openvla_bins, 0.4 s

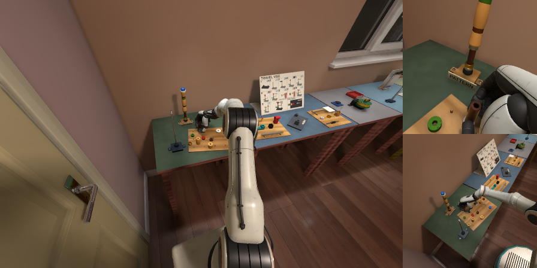R -21 -31 1099, -34 79 51, -42 -61 67, 5, tips 24 46 154, 26 82 157, 9 62 105, -14 57 93, -30 56 84. Camera 738, 0 -74 -67

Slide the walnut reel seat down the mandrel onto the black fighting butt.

128 125 125 128 128 128 0 129 132 127 129 125 127 128 127 122 128 128 122 128 129 123
